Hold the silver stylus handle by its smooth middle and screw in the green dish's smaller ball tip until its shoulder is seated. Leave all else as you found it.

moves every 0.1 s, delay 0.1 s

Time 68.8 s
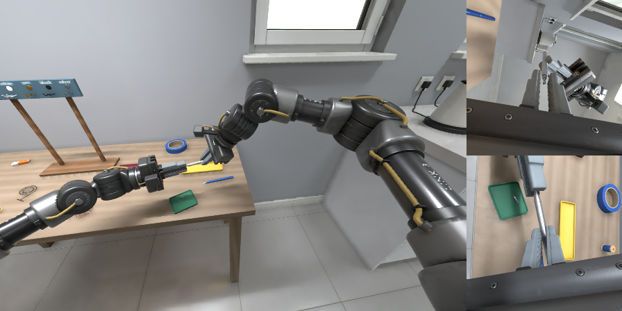C536 R473592367443578525466450580009e571542336 L459593361592500539494401514013e362590278

L500500500443500475500
L500500500443501476500
L500500500443501476500e504509499
L501500500442501476500
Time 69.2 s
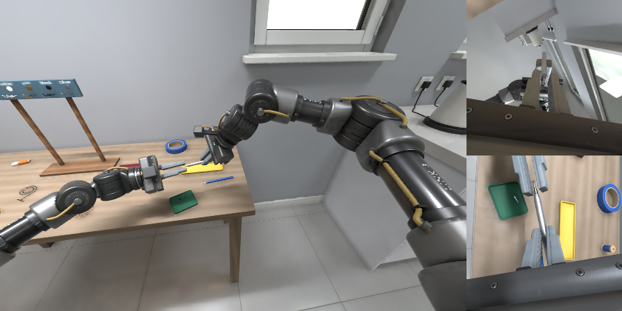C536 R473593367443578525466450580009e571542336 L459593361592500539467445577013e364594277

L500500500443500476500
L500499500443500476500
L500499500442500475500
L500500500442500476500e505510499
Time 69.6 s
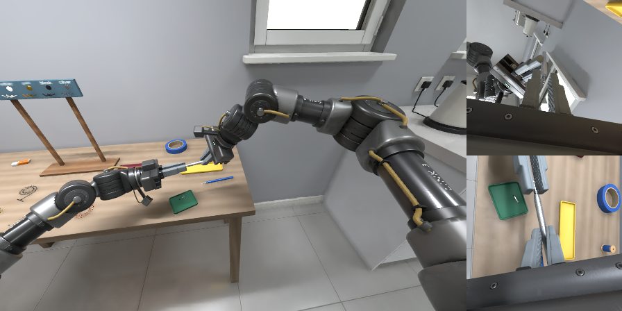C536 R473593367443578525466450580009e571542336 L459593361592500539463525589013e366599277

L500501500443500476500
L500500500443500476500
L501500500442501475500
L500499500446501477500e507509500
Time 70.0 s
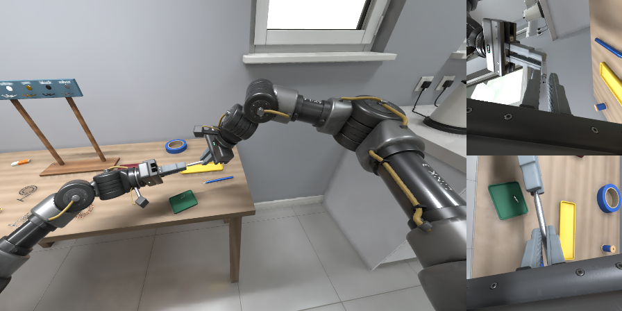C536 R473592367443578525466450580009e571542336 L459593361592500539482589543013e368603276

L501499500464500484500
L500500499485500494500
L500500499497500499500
L500500500500500500487
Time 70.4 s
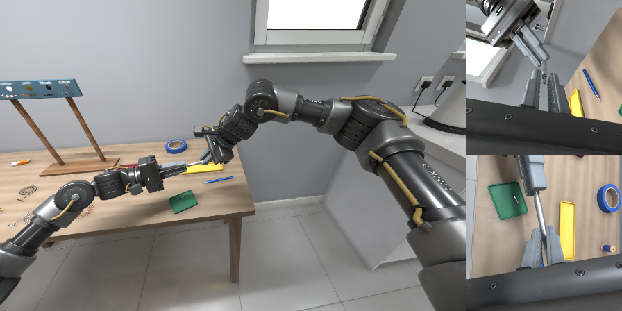C536 R473592367443578525466450580009e571542336 L459593361592500539503600493013e370606276

hold
L500500500
hold
hold
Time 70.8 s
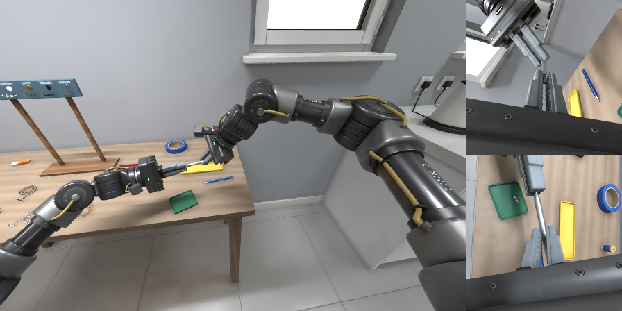C536 R473592367443578525466450580009e571542336 L459593361592500539504600493005e370606276

hold
L500500500504500502500
L500500500522500509500
L500499500542500518500
L500499500554500523500
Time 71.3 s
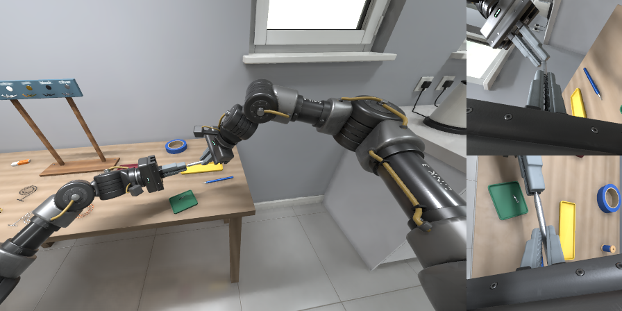C536 R473592367443578525466450580009e571542336 L459593361592500539499600503004e370605276

L500499499556499524500e491486500
L500500499557499524500
L500500499557500524500
L500500500557500524500
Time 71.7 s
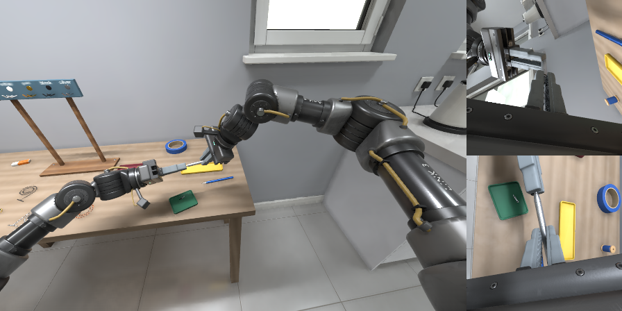C536 R473593367443578525466450580009e571543336 L459593361592499539471567568004e367601276

L500500500557500524500
L500500500557499524500
L500500499557499525500e493486502
L500500499557499524500
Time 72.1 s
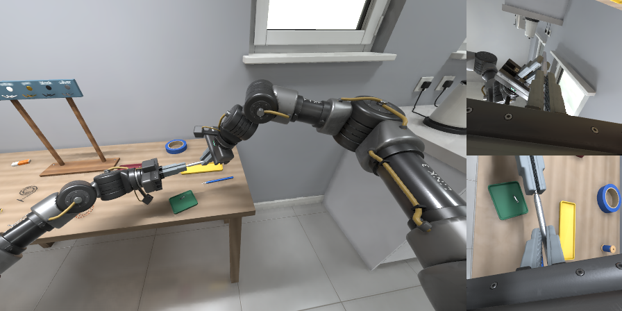C536 R473593367443578525466450580009e571543336 L459593361592499539462490592004e365597277

L500499500557500525500
L500500500558500525500
L500500500557500524500
L500500500558500524500e496488502
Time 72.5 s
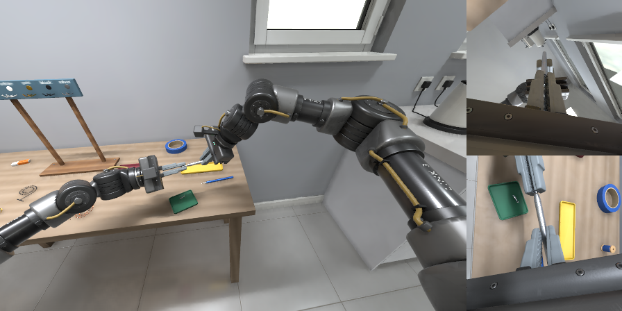C536 R473592367443578525466450580009e571542336 L459592361592500539477420555004e363592278

L500500500557499524500
L500499500557499524500
L500500500557499524500
L500500500557500524500
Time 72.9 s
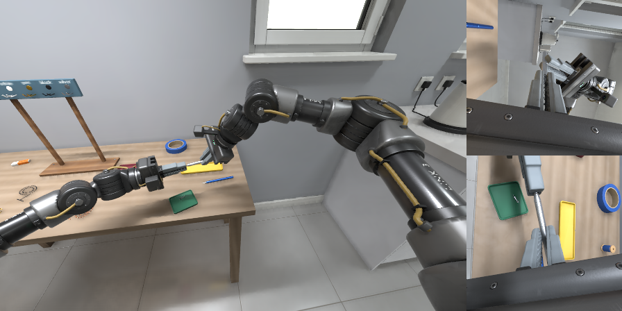C536 R473592367443578525466450580009e571542336 L459593361592500539508402481004e362588278

L500500500557500524500e498487503
L500500500558500525500
L500500499558499525500
L501500499557499524500
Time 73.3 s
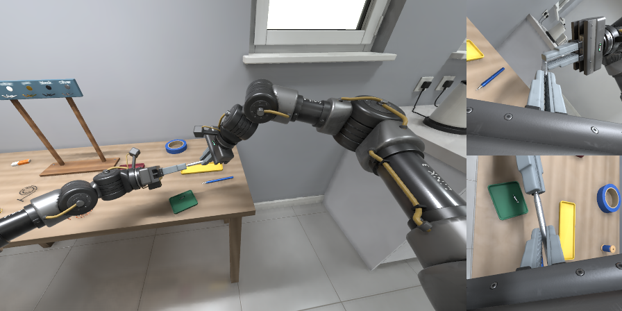C536 R473593367443578525466450580009e571543336 L459593361592500538533450420004e361584279

L500500500557500524500
L500499500557500524500
L500500500558500524500e499487504
L501500499557500524500
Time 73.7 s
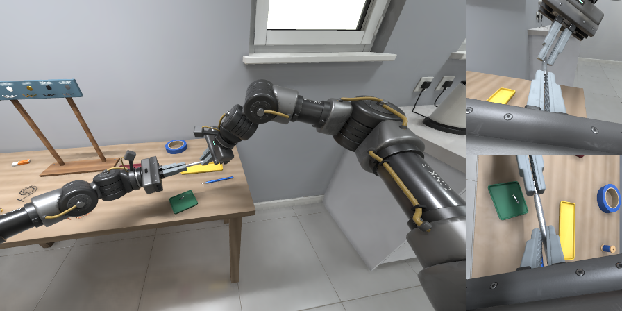C536 R473593367443578525466450580009e571543336 L459593361592500539537531412004e361580280

L500500500554500523510
L500499500536500516509
L500500500516500507500
hold
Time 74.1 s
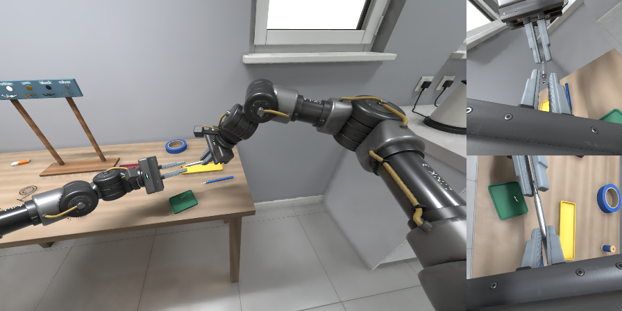C536 R473592367443578525466450580009e571542336 L459593361592500539520586454013e360576282

hold
hold
L500500499478500491500
L500500499457500482500
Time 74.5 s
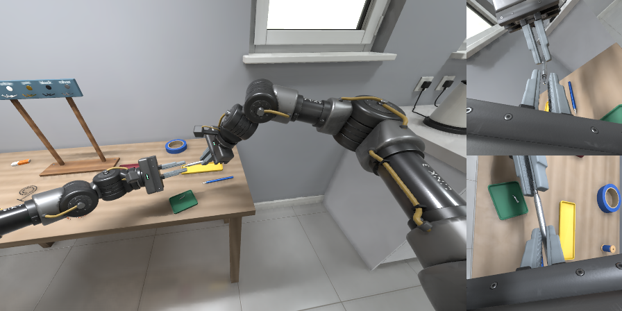C536 R473592367443578525466450580009e571542336 L459593361592499539519588457013e360576282

L500500500443500476500
L500499500443500476500
L500499500443501476500
L500500500442501475500e501508498
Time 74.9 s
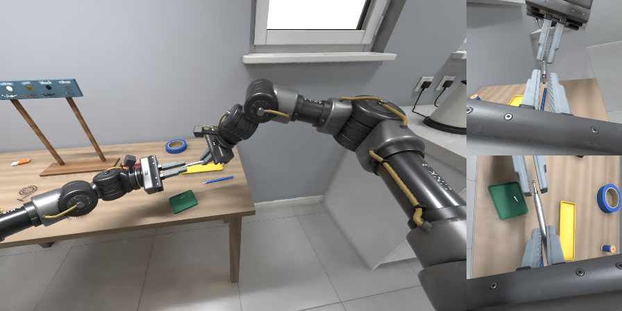C536 R473592367443578525466450580009e571542336 L459593361592500539536537414013e360580280

L500500500443500476500
L501500500442500476500
L501499500443500476500
L500500500442500476500
